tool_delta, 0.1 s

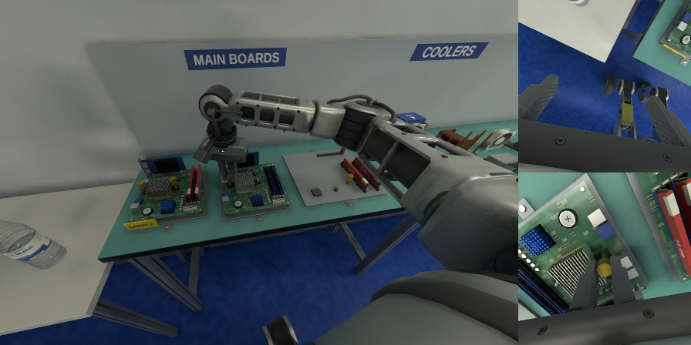R -86 345 361, 0 100 0, -99 0 14, 16. L -447 177 120, 0 100 0, 92 0 39, 110. Base. Camera 411, 0 68 74, 100 0 0

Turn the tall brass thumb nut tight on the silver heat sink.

R500500499500500554494 L500500500 B500500500
